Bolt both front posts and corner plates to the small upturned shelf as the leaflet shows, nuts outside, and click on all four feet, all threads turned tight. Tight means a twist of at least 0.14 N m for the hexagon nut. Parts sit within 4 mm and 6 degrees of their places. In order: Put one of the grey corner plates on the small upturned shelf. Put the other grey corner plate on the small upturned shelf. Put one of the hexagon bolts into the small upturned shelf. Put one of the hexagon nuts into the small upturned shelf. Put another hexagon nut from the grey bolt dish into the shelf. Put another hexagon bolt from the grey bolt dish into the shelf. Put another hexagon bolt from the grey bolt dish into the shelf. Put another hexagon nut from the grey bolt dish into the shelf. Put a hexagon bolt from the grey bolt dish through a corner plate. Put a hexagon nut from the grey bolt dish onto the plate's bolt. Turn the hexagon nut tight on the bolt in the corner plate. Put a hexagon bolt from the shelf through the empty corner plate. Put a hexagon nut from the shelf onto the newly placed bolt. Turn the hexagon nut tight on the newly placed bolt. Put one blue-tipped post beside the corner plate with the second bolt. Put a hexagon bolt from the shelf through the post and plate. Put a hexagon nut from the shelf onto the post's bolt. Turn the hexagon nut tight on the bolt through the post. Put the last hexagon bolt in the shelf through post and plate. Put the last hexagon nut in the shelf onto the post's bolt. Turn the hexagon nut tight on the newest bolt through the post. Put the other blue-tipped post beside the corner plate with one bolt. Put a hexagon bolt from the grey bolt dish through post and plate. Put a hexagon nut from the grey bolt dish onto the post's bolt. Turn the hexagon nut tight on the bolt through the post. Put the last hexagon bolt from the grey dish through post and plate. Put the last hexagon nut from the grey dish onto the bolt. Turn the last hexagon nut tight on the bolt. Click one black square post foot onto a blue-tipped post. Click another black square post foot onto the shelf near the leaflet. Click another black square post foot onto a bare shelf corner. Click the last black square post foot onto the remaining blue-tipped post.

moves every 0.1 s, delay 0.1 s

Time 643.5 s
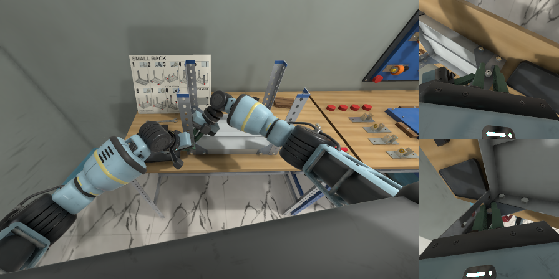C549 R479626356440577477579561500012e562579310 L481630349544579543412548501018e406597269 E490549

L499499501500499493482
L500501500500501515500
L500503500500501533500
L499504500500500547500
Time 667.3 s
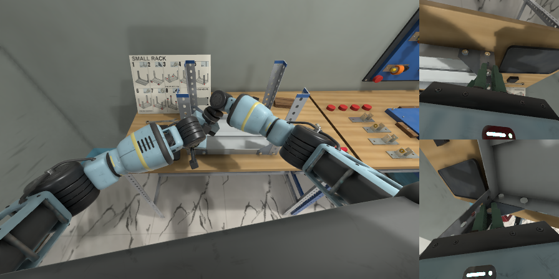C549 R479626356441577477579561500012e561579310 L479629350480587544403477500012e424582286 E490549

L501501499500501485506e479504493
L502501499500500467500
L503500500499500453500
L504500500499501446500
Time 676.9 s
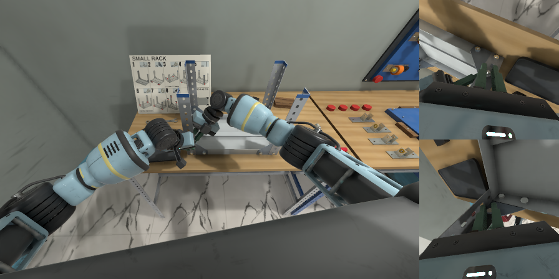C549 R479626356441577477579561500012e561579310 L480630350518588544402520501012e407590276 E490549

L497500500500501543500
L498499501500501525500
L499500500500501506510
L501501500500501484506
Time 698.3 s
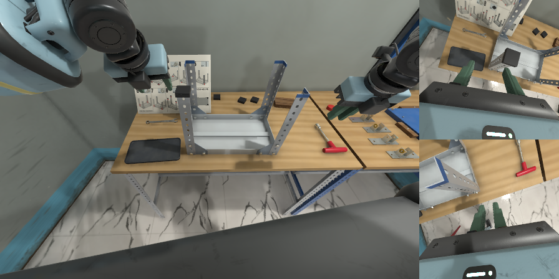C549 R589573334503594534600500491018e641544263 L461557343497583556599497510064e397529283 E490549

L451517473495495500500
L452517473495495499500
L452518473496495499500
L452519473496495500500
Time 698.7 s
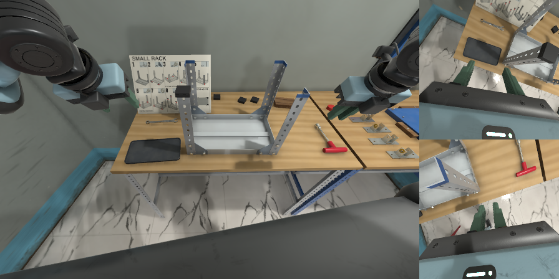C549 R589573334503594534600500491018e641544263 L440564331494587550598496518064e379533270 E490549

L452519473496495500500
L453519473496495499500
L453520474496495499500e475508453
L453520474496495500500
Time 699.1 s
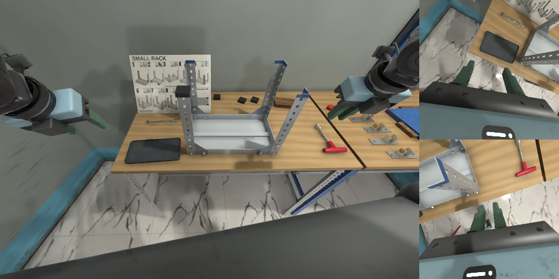C549 R589573334503594534600500491018e641544263 L420572319492589545597496525064e366539252 E490549

L453520474496495500500
L453520473496494500500
L453520473496494500500
L453519473495494500500
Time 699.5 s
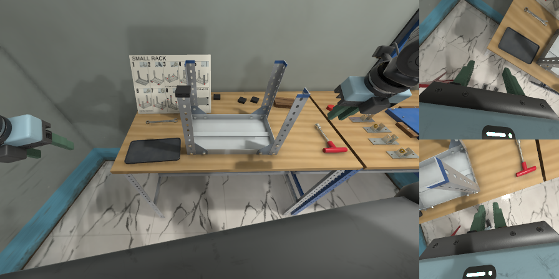C549 R589573334503594534600500491018e641544263 L399581308489592539594497533064e357543231 E490549

L455517475495494500500
L461514478496494500500
L477508487497496500500
L492503496
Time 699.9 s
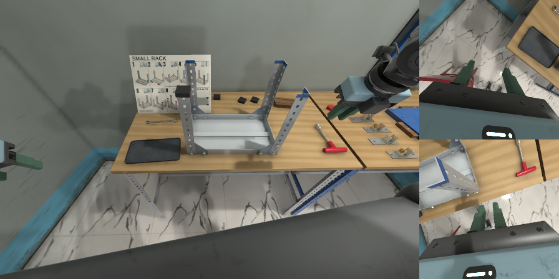C549 R589573334503594534600500491018e641544263 L382588298487594532591499541064e355545213 E490549

hold
hold
hold
hold
B501499501
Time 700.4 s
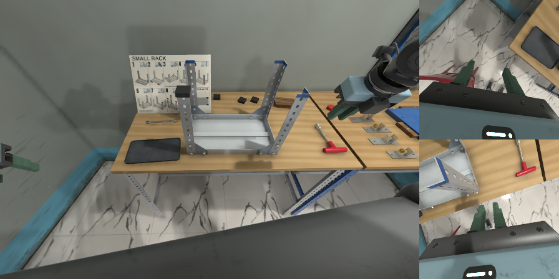C549 R589573334503594534600500491018e641544263 L381588297486594531591500542064e355545211 E490549

B503496503
B506491507
B509486511
B513481514
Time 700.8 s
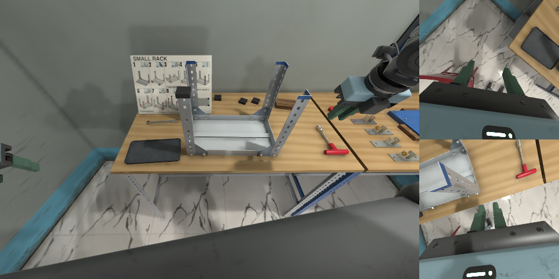C549 R589573334503594534600500491018e641544263 L381588297486594531591499542064e355545212 E490549

B515477517
B518473520
B520470522
B522468524
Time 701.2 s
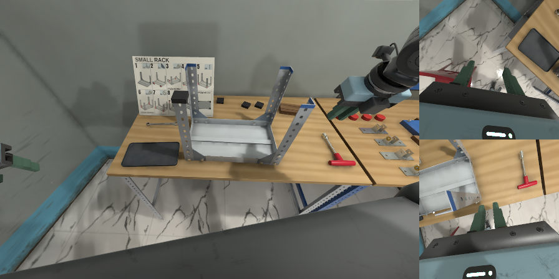C549 R589573334503594534600500491018e640544261 L381588297486594531591499542064e354545212 E490549

B523466526
L500500500 B524464527
B525463528
B525463528
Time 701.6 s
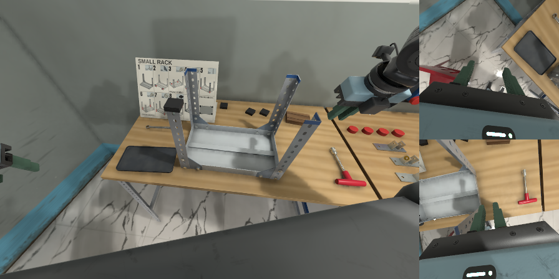C549 R589573334503594534600500491018e640544261 L381588297486594531591500542064e354545211 E490549

B525464528
B524465526
B523466525
B522468524
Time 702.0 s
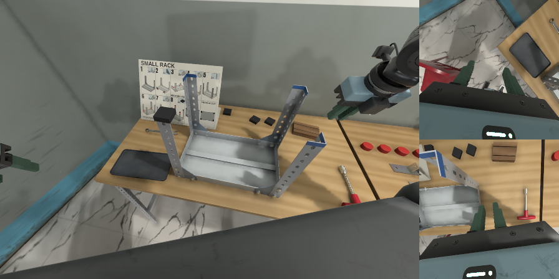C549 R589573334503594534600500491018e640544261 L381588297486594531591500542064e354545211 E490549

B520472522
B517475519
B514479516
B511483513
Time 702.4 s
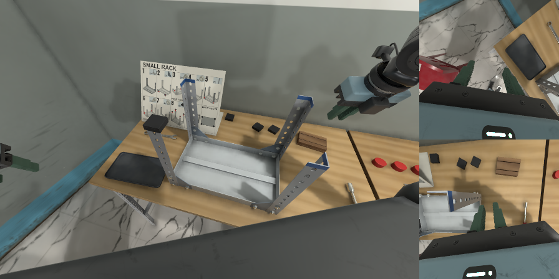C549 R589573334503594534600500491018e640544261 L381588297486594531591500542064e354545211 E490549

B508487509
B505492506
hold
hold
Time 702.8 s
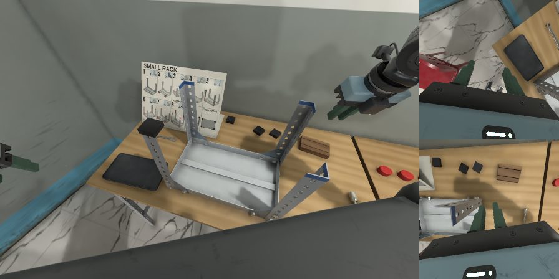C549 R589574334503594534600500491018e640544263 L381588297486594531591500542064e355545211 E490549

hold
hold
hold
R507493504501510505540
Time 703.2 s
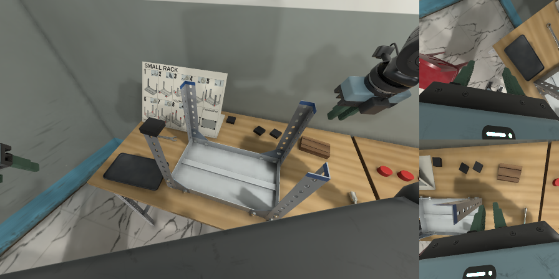C549 R589573334503594534600500491018e641544264 L381588297486594531591500542064e355545211 E490549

R512484506501521510540
R515480508501528512540
R515480509501531513529
R514481510502533515500
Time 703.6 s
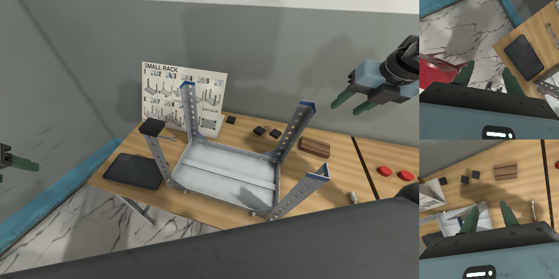C549 R594567337500594535591514460054e641543263 L381588297486594531591500542064e355545211 E490549

R514482510501533515500
R513483511501533515500
R511484511501533516500
R509486511500533516500
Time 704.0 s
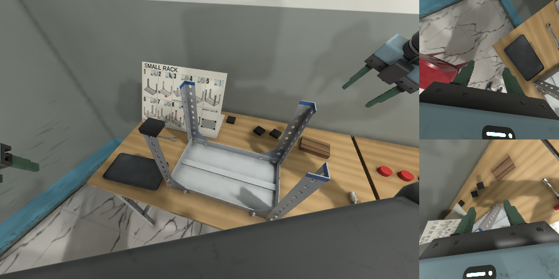C549 R600559341496593537556533424062e641542263 L381588297486594531591500542064e355545211 E490549

R508488511500533516500
R507491512499533516500
R507492512499534516500
R505494512499534516500
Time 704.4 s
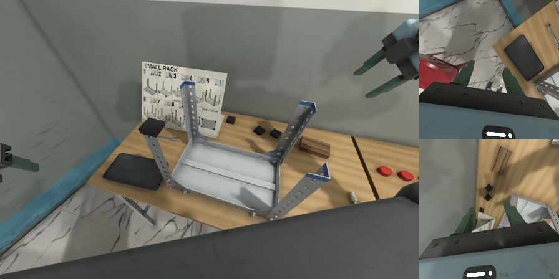C549 R603554346492592539504539408062e640542265 L381588297486594531591500542064e355545211 E490549

R503495511499533516500e498497505
R502498511498532516500e498497504
R502499512497533517500e498498504
R501502512497533517500
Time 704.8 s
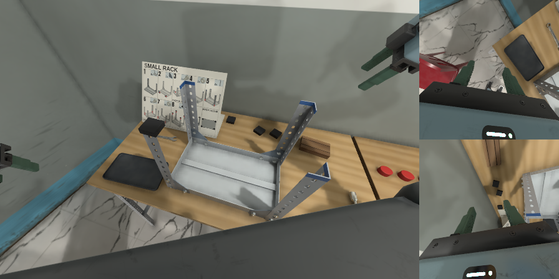C549 R605552351489591541451531418062e639541267 L381588297486594531591500542064e355545211 E490549

R499504512497532517500
R498505512496532517500
R497507512496533517500
R496509512496533517500
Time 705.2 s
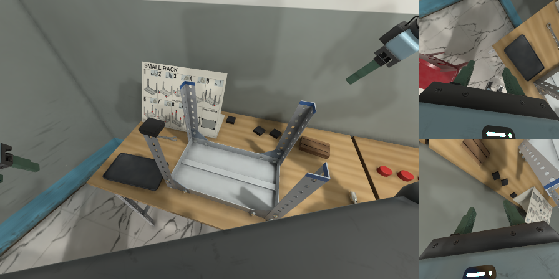C549 R604554356485590541413509451062e638542270 L381588297486594531591500542064e355545211 E490549

R495511512495532517500
R495513512495532517500
R494516512494532517500
R493518512493532517500
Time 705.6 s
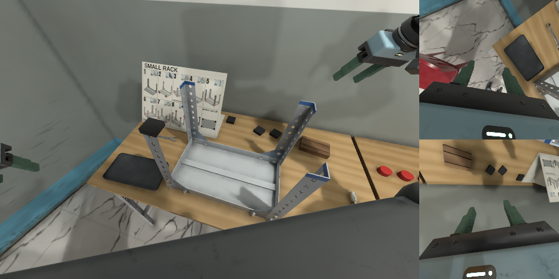C549 R602559361483589542402482497062e637543272 L381588297486594531591500542064e355545211 E490549

R492520513493532517500
R492522512493532517500e497503506
R492525512493532517500e498503504
R491526512492532517500
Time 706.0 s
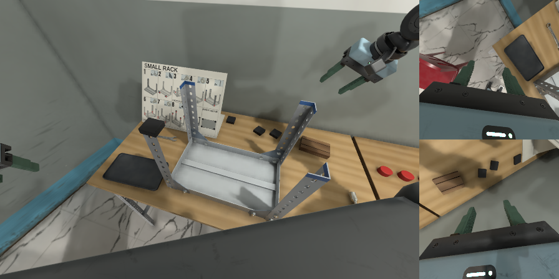C549 R599568367480589541419461544062e635545275 L381588297486594531591500542064e355545211 E490549

R490529512492532516500
R490532512491532516500
R490534512491532516500
R490536511490532516500
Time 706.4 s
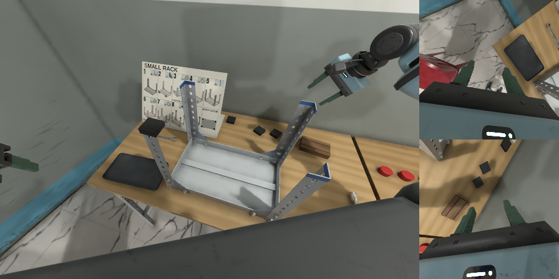C549 R594581372477589540460454579062e633548278 L381588297486594531591500542064e355545211 E490549

R490539511490532516500
R489541511489532515500
R490544511489532515500
R490546511489532514500e488514512
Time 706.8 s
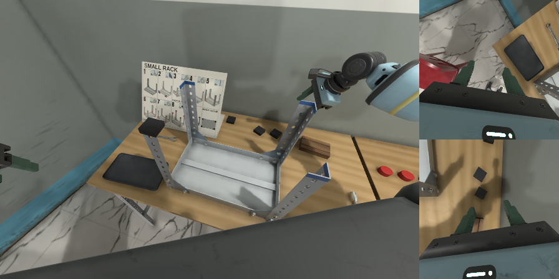C549 R590598377474589537512465593062e630554283 L381588297486594531591500542064e355545211 E490549

R491548510489531514500e487513513
R491545510489529513500e485516512
R493543508490526511500
R494538507492521508500
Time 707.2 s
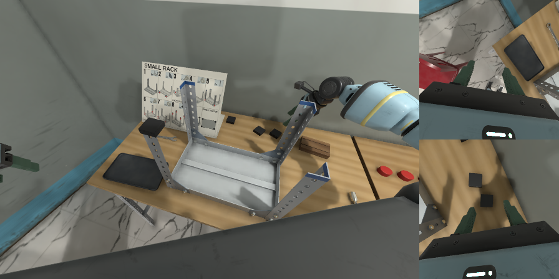C549 R586618382471590533557488582062e624561288 L381588297486594531591500542064e355545211 E490549

R495534506494515505500
R495532506496509503500
R496531504497505502500
R498519503
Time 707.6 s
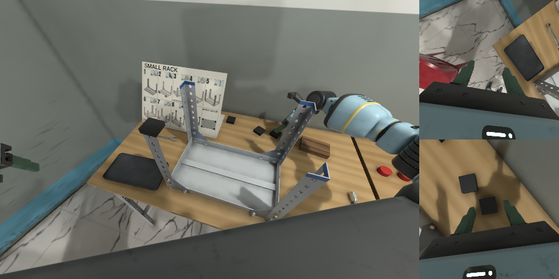C549 R584634384471590531572499569062e617568293 L381588297486594531591500542064e355545211 E490549

R500506501
hold
hold
hold
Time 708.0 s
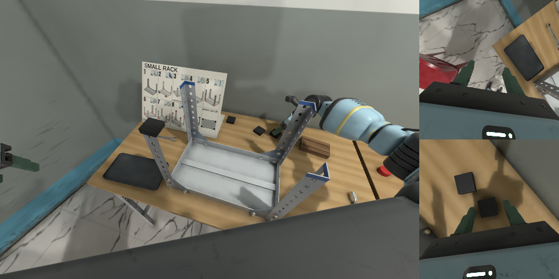C549 R583637385471590531573500568062e615570294 L381588297486594531591500542064e355545211 E490549

hold
R499507499
R498514497500499500500
R499515498
R500511499
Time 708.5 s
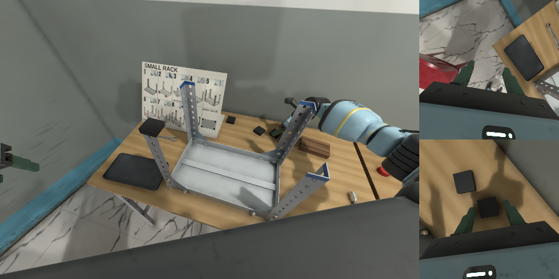C549 R583640384471591531572500569062e615572294 L381588297486594531591500542064e355545211 E490549

R500506500
R500503500
hold
hold
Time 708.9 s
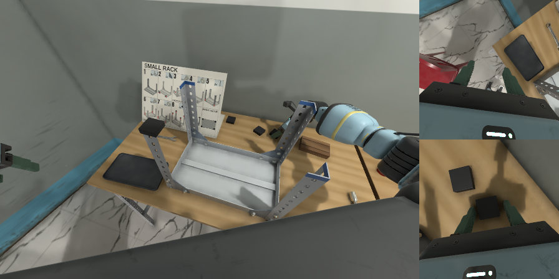C549 R583643384471591531572500569062e614573294 L381588297486594531591500542064e355545211 E490549

R500500500500500500460
R500500500500500500460
R500500500500500500460
R500500500500500500460
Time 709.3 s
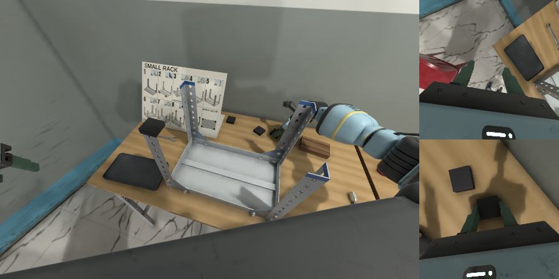C549 R583643384471591531572500569044e614573294 L381588297486594531591500542064e355545211 E490549

R500500500500500500490
R500500500500500500490
R500500500500500500490
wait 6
R499500499
hold
hold
hold
Re501494502
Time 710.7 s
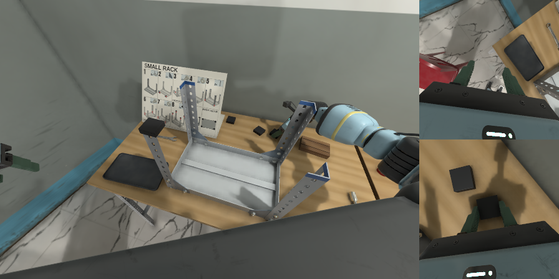C549 R583643384471591531572500569043e614573293 L381588297486594531591500542064e355545211 E490549

Re501489504
Re501488504
Re500488504
Re500488505
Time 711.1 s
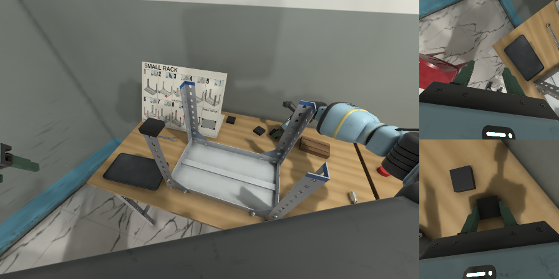C549 R583643384471591531572500569043e614570295 L381588297486594531591500542064e355545211 E490549

Re500488505
Re499489505
Re498489505
Re498489505
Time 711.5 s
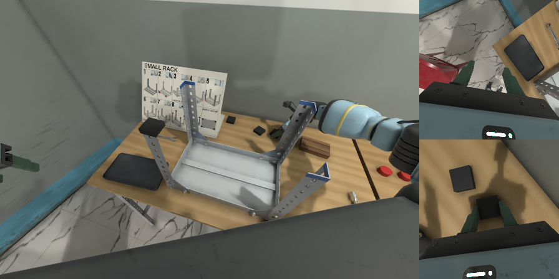C549 R583643384471591531572500569043e614564297 L381588297486594531591500542064e355545211 E490549

hold
R500499500
hold
hold
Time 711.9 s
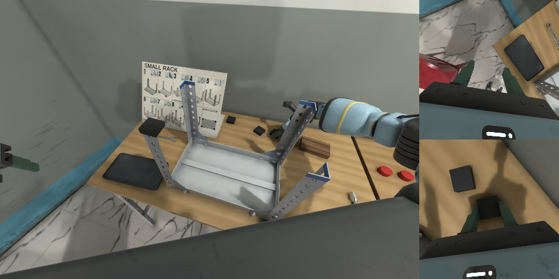C549 R583643384471591531572500569043e614561298 L381588297486594531591500542064e355545211 E490549

hold
R498484501
R495467502499499501500
R485451503497496503500e502477503
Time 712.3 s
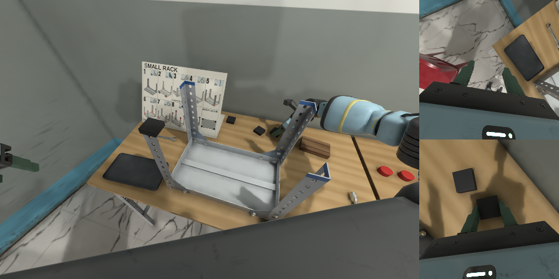C549 R582638384471591531572500569043e614560297 L381588297486594531591500542064e355545211 E490549

R474446504496494505500e496477507
R466443504496494506500e492478508
R462445501496493506500
R459447498497493505500
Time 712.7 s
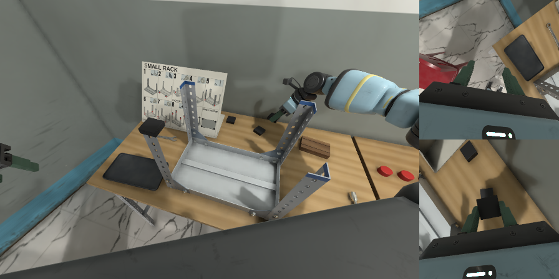C549 R571615385462590523566509575043e614551299 L381588297486594531591500542064e355545211 E490549

R457451495497494505500
R454451494498494505500
R452453492498493504500e485480509
R450455491499493503500e482479510
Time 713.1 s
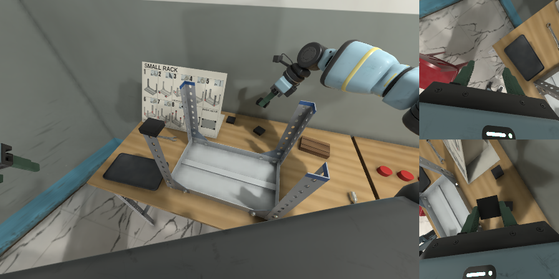C549 R552593383454587516558516580043e609543303 L381588297486594531591500542064e355545211 E490549

R449457489500493503500e481482510
R448458488501493503500e479483510
R448462487501492502500e477481508
R446463485502492501500
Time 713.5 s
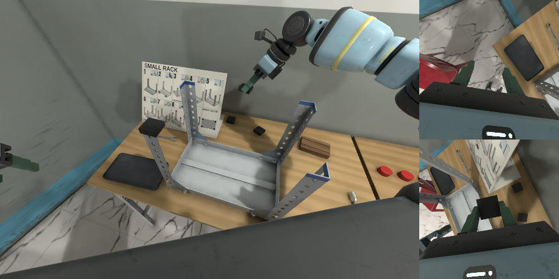C549 R530575378449586511548518586043e601535307 L381588297486594531591500542064e355545211 E490549

R446465484503492499500
R446469482504491498500
R448474481505490496500
R453484479507493492500e469479503
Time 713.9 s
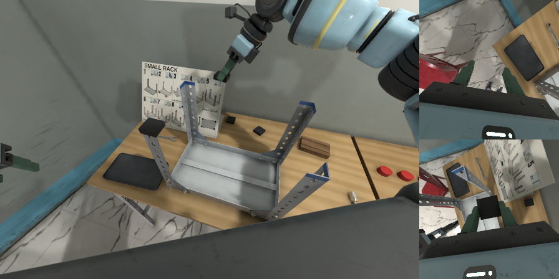C549 R507561370450586508536512592043e589527310 L381588297486594531591500542064e355545211 E490549

R462493479508496490500e475477499
R479499486506498493500
R493500495
hold
